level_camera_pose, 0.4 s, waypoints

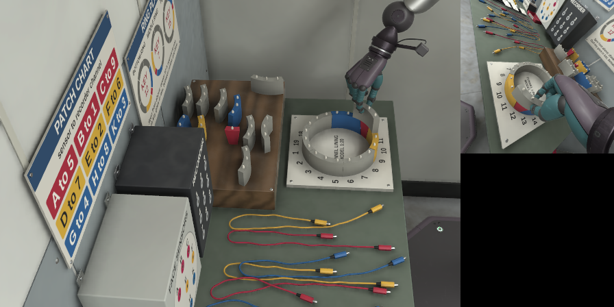R 276 1028 1162, 1 100 -8, -78 -5 -62, 3, tips 15 35 124, 16 61 125, 6 45 63, -10 42 56, -22 42 51. Base. Camera 1064, -5 71 70, 100 7 0
R569757541501600492422495438003t500500500i500500500m500500500r500500500l500500500 B500500500

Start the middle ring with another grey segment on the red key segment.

R569759541501600492422496438000t502511497i501490496
